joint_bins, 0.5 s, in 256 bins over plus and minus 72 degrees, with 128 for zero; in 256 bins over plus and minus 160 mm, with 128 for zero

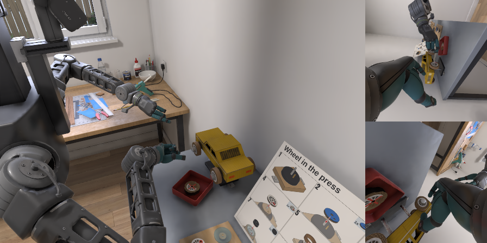R joints 48 44 -75 136 2 -60 -38, 474 -31 105, 97 -7 -22, -2 92 -39, 32, tips 15 15 108, 16 79 109, 6 43 74, -10 40 66. L joints 130 83 -146 134 90 -6 -61, 476 190 144, 76 -18 -62, 2 97 -25, 49, tips 15 -3 125, 15 -90 126, 6 -44 74, -10 -41 66. Torso joints 373. Camera 247 -713 692, 28 81 -52, 93 -35 -5

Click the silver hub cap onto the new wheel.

134 148 148 139 177 127 140 84 128 128 128 128 128 128 128 128 128 128 128 128 128 128 128 128 128 128 128 130 128 128 128 128 128 128 128 128 128 128 128 128 128
